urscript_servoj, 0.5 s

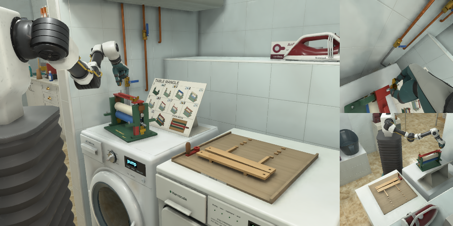R joints 59 6 58 -7 -80 15, 689 -322 1111, 0 0 -100, 94 -35 0, 4, tips 15 34 125, 16 61 125, 7 45 63, -10 43 56, -22 42 51. Torso joints 443. Base. Camera -779 -429 1306, 96 -12 -26, -13 -99 -2
servoj([1.0251, 0.1062, 1.0037, -0.1202, -1.4014, 0.2657])
rq_move(243)
set_thumb([0.015, 0.034, 0.125])
set_index([0.016, 0.061, 0.125])
set_middle([0.007, 0.045, 0.063])
set_ring([-0.010, 0.043, 0.056])
set_little([-0.022, 0.042, 0.051])
set_torso([0.443])
set_base([0.000, 0.000, 0.0000])

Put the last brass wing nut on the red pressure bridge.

servoj([0.9988, 0.1072, 0.9905, -0.1206, -1.3602, 0.2739])
rq_move(255)
set_thumb([0.016, 0.046, 0.120])
set_index([0.017, 0.050, 0.121])
set_ring([-0.011, 0.043, 0.056])
set_little([-0.021, 0.041, 0.051])
set_base([0.000, 0.000, 0.0004])
